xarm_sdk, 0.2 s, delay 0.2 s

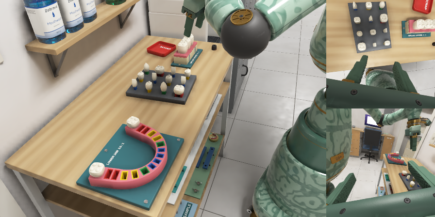R 305 -84 271, -18 98 -10, 89 20 41, 110. L 441 281 259, 32 -12 -94, 0 -99 12, 53. Camera -36 970 589, 54 -58 -61, -77 -64 -7
right.set_servo_cartesian([305.5, -84.1, 270.5, 103.4, -65.3, 178.2])
right.set_gripper_position(850)
left.set_servo_cartesian([441.3, 281.5, 258.6, 172.5, -18.8, 2.2])
left.set_gripper_position(413)

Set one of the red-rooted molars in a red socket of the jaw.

right.set_servo_cartesian([305.3, -84.1, 270.7, 103.4, -65.2, 178.2])
left.set_servo_cartesian([451.6, 313.6, 259.3, 178.3, -20.0, 17.3])
left.set_gripper_position(390)
